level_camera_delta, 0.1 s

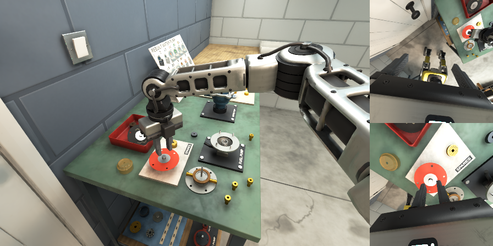R -64 375 382, 0 100 1, 81 0 59, 27. L -267 3 163, 0 100 0, 91 0 42, 110. Base. Head -25 36. Camera 460, 0 59 81, 100 0 0

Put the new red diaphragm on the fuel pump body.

R499503500 L500500500 B500500500
